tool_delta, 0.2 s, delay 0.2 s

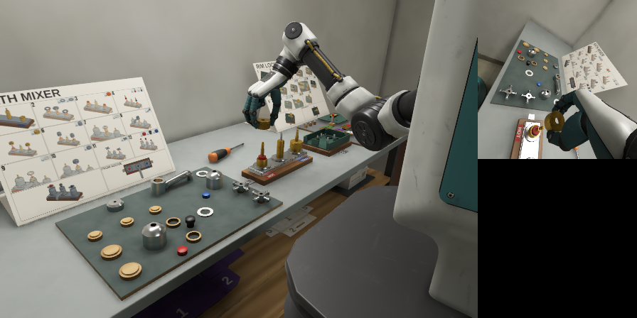R 73 263 875, 0 100 0, -93 0 -36, 33, tips 15 22 124, 24 70 126, 6 70 125, -10 42 56, -22 42 51. Base. Camera 434, 1 39 92, 100 -2 0

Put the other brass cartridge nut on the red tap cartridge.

R499495509500500500485t502518496i499490498m500492498r500500500l500500500 B500500500
